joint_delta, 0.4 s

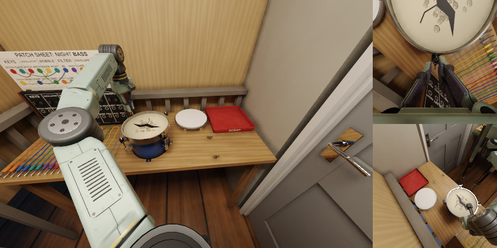R joints -36 109 84 49 79 106 124, 863 108 192, 0 0 -100, -64 76 0, 15. Torso joints 612. Head -16 39. Camera 238 -23 533, 75 -21 -63, -28 -96 0

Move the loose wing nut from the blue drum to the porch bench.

R494499497507498500518505
